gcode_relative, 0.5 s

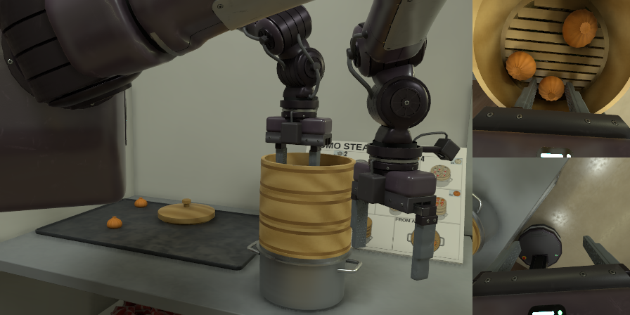R 473 -178 182, 0 0 -100, 0 -100 0, 110. L 461 52 237, 0 0 -100, 62 -79 0, 49. Base. Camera 61 -628 400, 37 92 -15, 93 -38 1

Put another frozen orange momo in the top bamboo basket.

T2 G91 G1 X0.6 Y0.5 Z33.2
